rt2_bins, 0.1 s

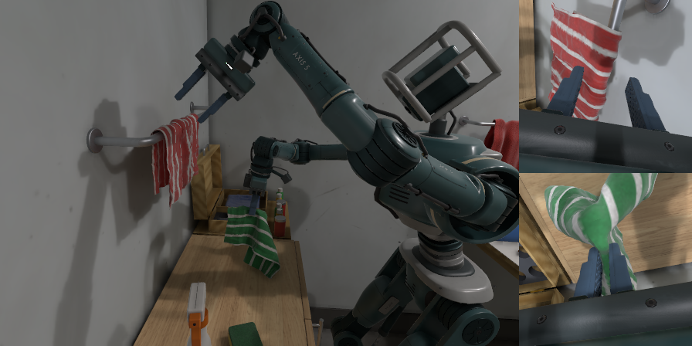R 509 -103 183, 17 0 -99, 5 100 1, 10. L 634 179 530, 70 -3 -71, 71 -3 70, 50. Base. Camera 513 781 585, -2 -95 -30, -100 1 3

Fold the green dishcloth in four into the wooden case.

0 131 126 126 128 128 128 242 128 128 128 128 128 128 140 128 128 128
